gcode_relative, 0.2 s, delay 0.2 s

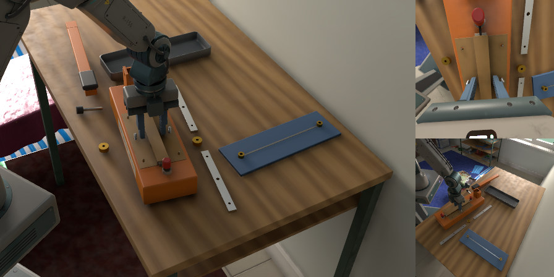R 422 -197 76, 0 0 -100, 77 -64 0, 37. Base. Camera -327 -757 909, 64 36 -68, 52 -86 4

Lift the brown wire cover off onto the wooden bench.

G91 G1 X-0.3 Y-0.5 Z-0.1 A0.3 B-0.1 C0.2 S0.4
